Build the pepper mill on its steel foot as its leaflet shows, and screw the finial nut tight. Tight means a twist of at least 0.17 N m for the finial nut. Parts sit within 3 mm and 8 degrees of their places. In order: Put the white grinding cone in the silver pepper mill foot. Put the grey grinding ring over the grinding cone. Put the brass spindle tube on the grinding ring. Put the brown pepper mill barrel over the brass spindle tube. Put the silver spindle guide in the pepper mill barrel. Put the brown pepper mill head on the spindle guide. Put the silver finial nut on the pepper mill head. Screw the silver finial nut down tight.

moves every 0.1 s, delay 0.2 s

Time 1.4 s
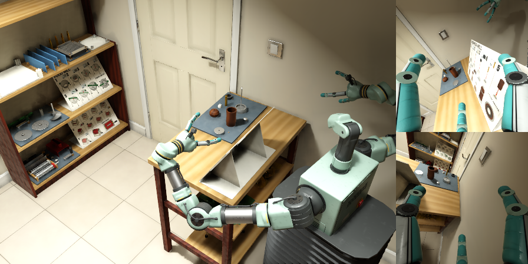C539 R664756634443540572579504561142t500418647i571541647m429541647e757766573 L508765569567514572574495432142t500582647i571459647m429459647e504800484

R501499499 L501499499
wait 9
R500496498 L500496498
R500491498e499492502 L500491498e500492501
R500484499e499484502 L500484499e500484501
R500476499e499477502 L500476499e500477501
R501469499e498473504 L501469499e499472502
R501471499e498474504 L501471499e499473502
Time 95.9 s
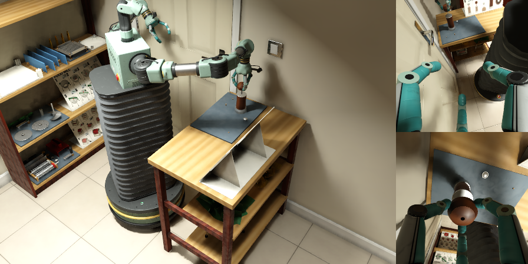C539 R564797711500600500422500437050t500468646i529517646m470517646e526733652 L445765805554564445450471418090t500553647i546474647m454474647e365777847

hold
hold
hold
R499506499
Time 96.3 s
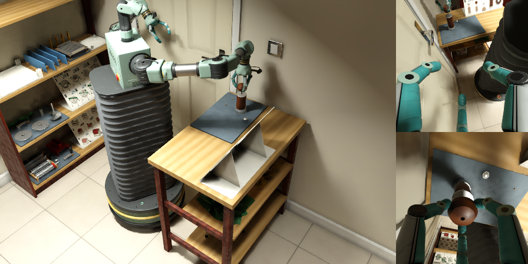C539 R564798711500600500422500437050t500468646i529517646m470517646e526734652 L445765805554564445450471418090t500553647i546474647m454474647e365777847

R499512499
R499517499
R499516499
R499513499
R499509498t500510497i487492496m512492496
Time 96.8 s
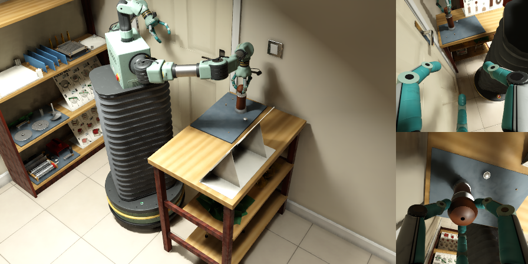C539 R564803711500600500422500437050t500468646i529517646m470517646e526737652 L445765805554564445450471418090t500553647i546474647m454474647e365777847

R499505498t500503499i496497499m504497499
Rt500499500i501500500m499500500
Rt500498500i502501500m498501500
R499499499t500497500i503502500m497502500
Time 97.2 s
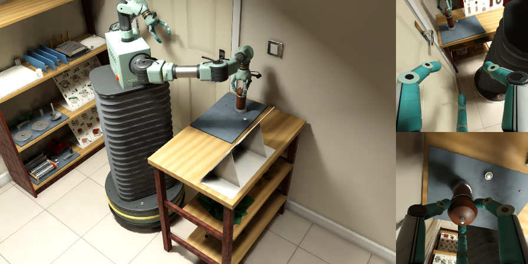C539 R564806711500600500422500437053t500467647i531518646m469518646e526739652 L445765805554564445450471418090t500553647i546474647m454474647e365777847

Rt500496500i503502500m497502500
Rt500492500i505503500m495503500
Rt500494500m497502500
hold
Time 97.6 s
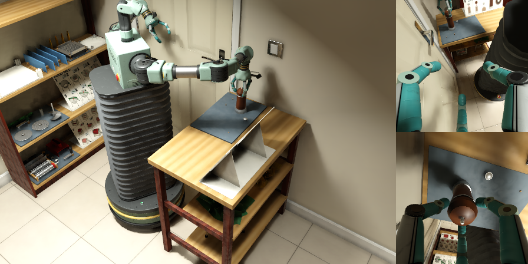C539 R564806711500600500422500437064t500460647i534520647m465520646e526739652 L445765805554564445450471418090t500553647i546474647m454474647e365777847

hold
hold
Rm499500500
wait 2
R500487498
R500475496500499500500t500504500i497498500m503498500
R502465487500494500500t500505500i496497500m504498500
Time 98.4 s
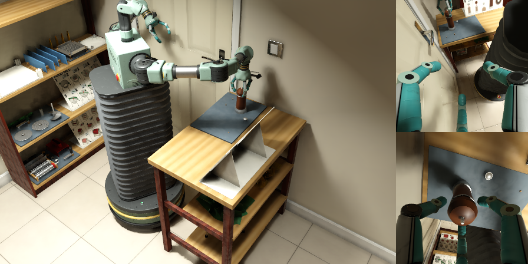C539 R564804711500600500422500437067t500458647i536521646m464521646e526738652 L445765805553564445450471418090t500553647i546474647m454474647e365777847

R503465476500489500500t500509500i493495500m508496500
R506481464500484500500t500505500i496497500m504498500
R508502455500481500500t500505500i496498500m507496500
R508524454500479500500t500505500i496498500m504498500
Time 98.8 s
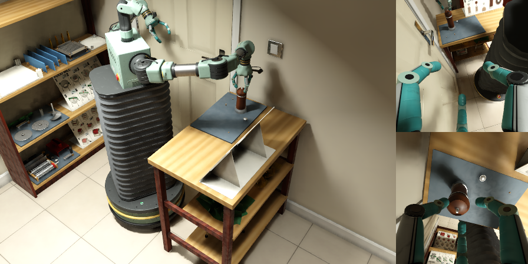C539 R565795705500600500429500430053t500466647i531517646m470518646e524732647 L445765805554564445450471418090t500553647i546474647m454474647e365777847

R507536458500478500500t500505500i496498500m504498500
R505545466500478500500i496498500m503498500
R504549474500478500500i498499500m501499500
R502551481500479500500t500506498i493496498m507496498
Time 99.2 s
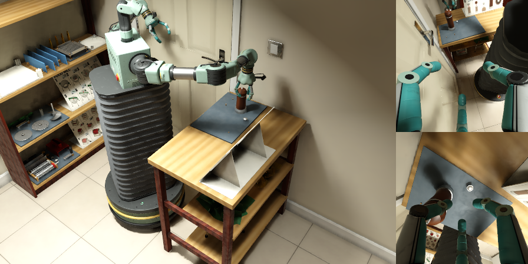C539 R568805691500600500449500414044t500471647i527515646m474515646e522737638 L445765805553564445450471418090t500553647i546474647m454474647e365777847

R501550487500481500500t500502500i498499500m502499500
R500543492500484500500t500505498i494496498m506496498
R500534496500487500500t500497501i501501501m498501501
R499520498
